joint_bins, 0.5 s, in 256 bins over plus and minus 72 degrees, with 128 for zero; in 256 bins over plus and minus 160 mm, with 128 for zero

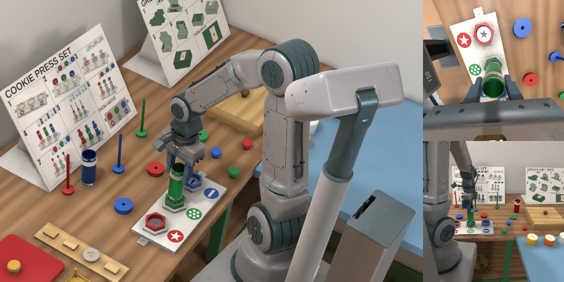R joints 27 8 18 135 -3 37 -96, 384 -57 126, 0 1 -100, 100 -2 0, 44. Torso joints 532. Base. Camera -344 1019 1367, 39 -65 -65, -78 -61 13

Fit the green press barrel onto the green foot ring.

126 132 127 130 124 123 132 87 128 128 128 128
